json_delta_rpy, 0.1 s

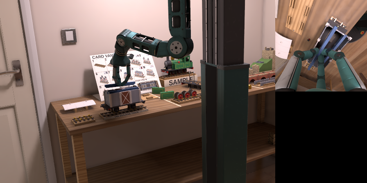R 298 -252 155, 5 -9 -99, -23 97 -10, 5, tips 0 -15 153, 7 4 153, -8 5 151. Base. Camera 448 1103 436, -16 -96 -24, -98 18 -7

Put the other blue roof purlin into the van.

{"arm": {"grip": 0.00, "middle": {"middle_x": 0.9, "middle_y": -1.0, "middle_z": -0.2}}}
